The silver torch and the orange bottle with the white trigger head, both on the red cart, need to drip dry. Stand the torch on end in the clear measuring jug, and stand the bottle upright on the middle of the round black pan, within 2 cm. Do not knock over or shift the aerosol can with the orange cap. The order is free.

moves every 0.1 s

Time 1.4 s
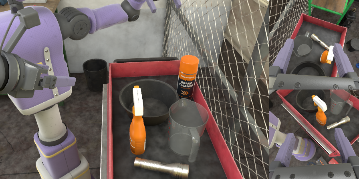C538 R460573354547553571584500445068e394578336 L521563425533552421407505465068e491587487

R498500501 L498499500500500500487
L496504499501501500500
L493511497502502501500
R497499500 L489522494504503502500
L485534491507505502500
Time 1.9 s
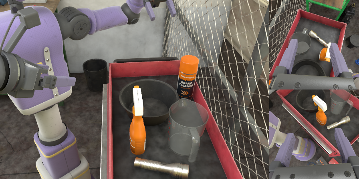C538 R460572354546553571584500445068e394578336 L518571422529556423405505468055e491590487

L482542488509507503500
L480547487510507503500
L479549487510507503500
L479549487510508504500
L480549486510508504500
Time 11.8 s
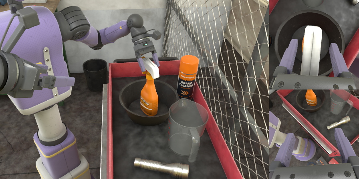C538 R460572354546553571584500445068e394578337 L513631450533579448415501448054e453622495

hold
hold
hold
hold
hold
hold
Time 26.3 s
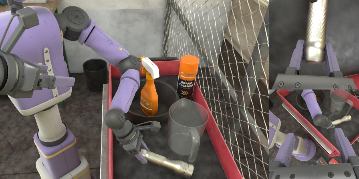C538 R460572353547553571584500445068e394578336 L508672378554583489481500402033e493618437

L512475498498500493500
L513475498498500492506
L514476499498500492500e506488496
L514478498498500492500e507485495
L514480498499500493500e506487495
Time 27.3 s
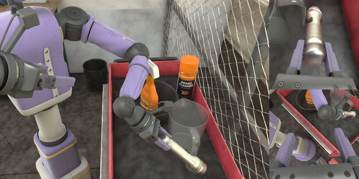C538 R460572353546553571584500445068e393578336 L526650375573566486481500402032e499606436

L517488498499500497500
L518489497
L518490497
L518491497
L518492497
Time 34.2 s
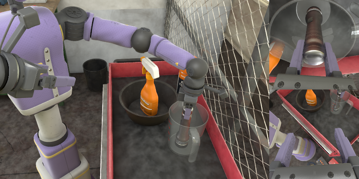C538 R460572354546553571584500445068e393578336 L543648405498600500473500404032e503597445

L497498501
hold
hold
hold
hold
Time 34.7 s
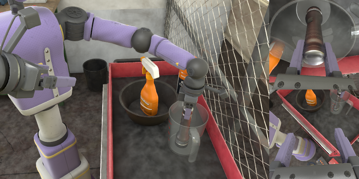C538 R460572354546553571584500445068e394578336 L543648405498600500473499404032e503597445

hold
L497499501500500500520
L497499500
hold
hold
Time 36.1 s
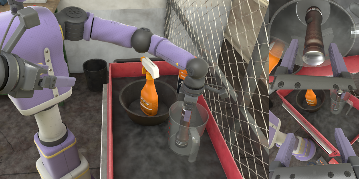C538 R460572353546553571584500445068e394578336 L543648405498600500473500404052e503597444

hold
hold
L497492500
L497484500
L497475501501499500500
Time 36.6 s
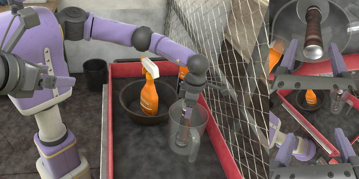C538 R460572353546553571584500445068e394578336 L544644405498600500473500404052e503596444

L496467500501499500516
L494459501
L492455502
L491459502
L491465502
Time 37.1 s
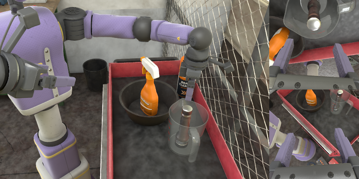C538 R460572354546553571584500445068e393578336 L541622405498600501474500403068e504587446

L493475502
L495484502
L496492501
hold
L497499501
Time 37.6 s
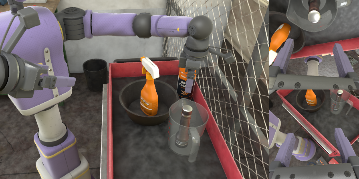C538 R460572353546553571584500445068e394578336 L540616405498600501474500403068e504584446

hold
hold
hold
hold
hold
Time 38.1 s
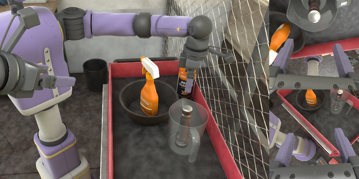C538 R460572354546553571584500445068e394578336 L540616405498600501474500403068e504584446

done
